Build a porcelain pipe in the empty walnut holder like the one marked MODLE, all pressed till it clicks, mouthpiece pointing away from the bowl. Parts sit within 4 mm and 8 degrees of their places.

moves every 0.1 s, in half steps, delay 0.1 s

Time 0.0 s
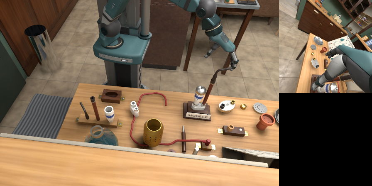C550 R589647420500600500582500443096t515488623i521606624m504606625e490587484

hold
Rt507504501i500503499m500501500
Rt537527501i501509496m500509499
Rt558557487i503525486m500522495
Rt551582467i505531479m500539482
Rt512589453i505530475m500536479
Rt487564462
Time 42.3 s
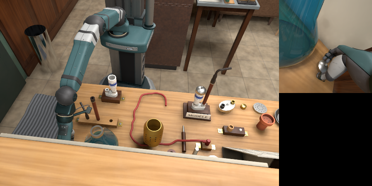C550 R430704342491600499492499400047t515516624i524579626m506576625e450631456

Rt500504500i500494500m500495500
Rt500504500i500494500m500495500
Rt500499500i500494500m500501500
Ri500494500m500501500
Ri500493500
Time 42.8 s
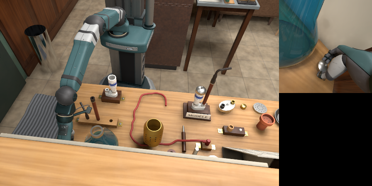C550 R430704342491600499492498400040t515518624i524573626m506573625e450631456

Rt500502500i500498500m500499500
Rt501517497i499492498m500492498
Rt503532491i498486495m499485495
Rt504540486i497480494m499482493
Ri497479493
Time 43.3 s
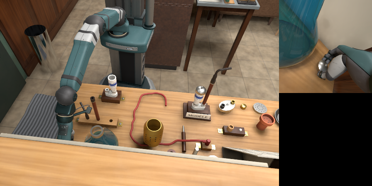C550 R430704342491600499492499400035t515521624i524571625m506570625e450631456

Rt504538486i497478493m500481493
hold
hold
hold
R498480501
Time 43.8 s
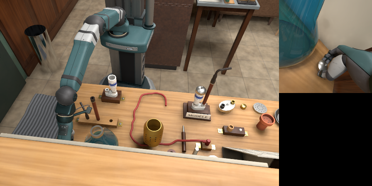C550 R430704342491600499492499400035t515521624i524571625m507570625e450631456

R498458501
R500432500t504536487i498480494m499483493
R500420500t503529492i498483496m499487496
R500404500t503528492i498484496
R500396500
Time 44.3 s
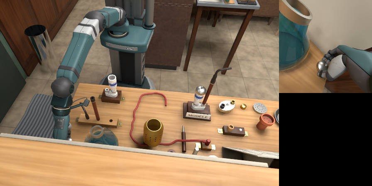C550 R430690342491600499492499400035t515521624i525571625m506570625e450627458

R503392507
R509394518
R521404537500498500500
R532416554500496500500
R543434571500494500500t504531490i497482495m500486494
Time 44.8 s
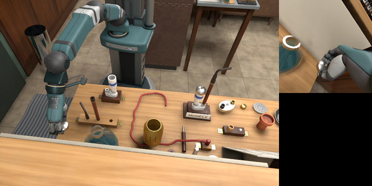C550 R433663348491600499493498400035t515521624i524571626m506570625e452617463

R548454584502494499500t504534488i497481494m500484493
R553474591502494499500t505538486i497479494m500482493
R553486593503492501500t504539485i497478493
R556496594503492501500
R557500596502492499500
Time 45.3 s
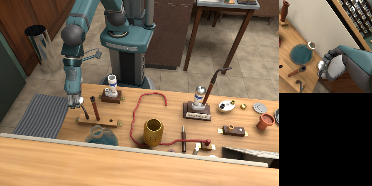C550 R446654370490600498499498400034t515521624i524571625m507570625e458593485

R557500596502492499500
R557500596503490501500
R556502594503490501500
R557504592502488499500
R556506588502488499500
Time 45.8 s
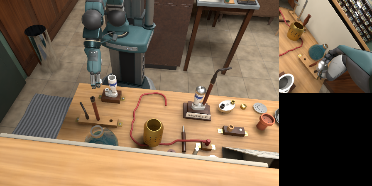C550 R460654395490599497508498400034t515521624i524571625m507570625e464581508

R552512583502490499500
R541522566502492499500
R530532544502494499500
R519536521503496501500t504536487i498480494m499483494
R507534508t503529491i498484495m499487495
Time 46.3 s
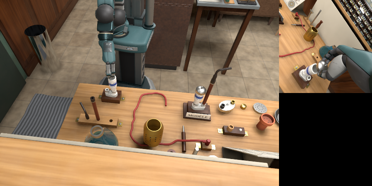C550 R470660412490599497516498401034t515521624i524571625m507570625e465578525

R503520501502500499500t503528492i498484496m499487496
hold
R502500499
hold
hold
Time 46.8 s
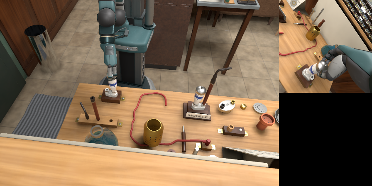C550 R471663413490599498516499401035t515521624i524571626m506570625e466578524

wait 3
R499504498
R499508498
R499510498
R498508501
R498508501
